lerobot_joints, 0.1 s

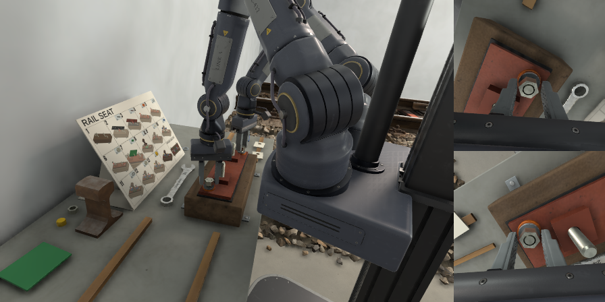R joints 16 51 21 118 -74 37 -111, 390 -166 115, 0 1 -100, 2 100 1, 33. L joints -38 57 -30 126 34 10 119, 338 114 115, 0 0 -100, 73 69 0, 33. Torso joints 582. Base. Camera -42 660 514, 47 -78 -42, -84 -54 8
{"right_j1.pos": 16.0, "right_j2.pos": 51.3, "right_j3.pos": 20.6, "right_j4.pos": 117.5, "right_j5.pos": -74.4, "right_j6.pos": 37.3, "right_j7.pos": -111.4, "right_grip.pos": 30, "left_j1.pos": -38.0, "left_j2.pos": 56.9, "left_j3.pos": -29.6, "left_j4.pos": 125.6, "left_j5.pos": 34.0, "left_j6.pos": 9.7, "left_j7.pos": 118.7, "left_grip.pos": 30, "t1.pos": 581.6, "forward.pos": 0.0, "left.pos": 0.0, "turn_left.pos": 0.0}

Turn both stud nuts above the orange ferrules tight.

{"right_j1.pos": 17.3, "right_j2.pos": 51.9, "right_j3.pos": 22.2, "right_j4.pos": 117.6, "right_j5.pos": -75.5, "right_j6.pos": 38.5, "right_j7.pos": -126.9, "right_grip.pos": 0, "left_j1.pos": -39.6, "left_j2.pos": 57.8, "left_j3.pos": -31.4, "left_j4.pos": 125.5, "left_j5.pos": 41.7, "left_j6.pos": 10.8, "left_j7.pos": 127.1, "left_grip.pos": 0, "t1.pos": 581.6, "forward.pos": 0.0, "left.pos": 0.0, "turn_left.pos": 0.0}
